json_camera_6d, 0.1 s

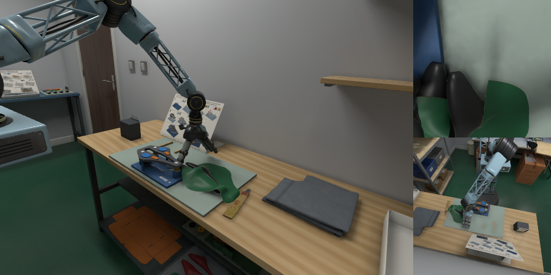R -59 100 1016, -5 94 35, 67 -22 70, 152, tips 0 -94 174, 30 124 157, 0 124 158, -30 125 157. Base. Camera 514, 4 -93 -36
{"arm": {"position": [-0.059, 0.100, 1.016], "rotation": [-0.738, -0.272, 0.618, 0.673, -0.224, 0.705], "gripper": 0.152, "thumb": [0.000, -0.094, 0.174], "index": [0.030, 0.124, 0.157], "middle": [0.000, 0.124, 0.158], "ring": [-0.030, 0.125, 0.157]}, "base": [0.000, 0.000, 0.000]}

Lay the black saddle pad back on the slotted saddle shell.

{"arm": {"position": [-0.059, 0.106, 1.019], "rotation": [-0.738, -0.272, 0.618, 0.673, -0.223, 0.705], "gripper": 0.152, "thumb": [0.000, -0.094, 0.175], "index": [0.030, 0.124, 0.157], "middle": [0.000, 0.126, 0.155], "ring": [-0.030, 0.124, 0.158]}, "base": [0.000, 0.000, 0.000]}
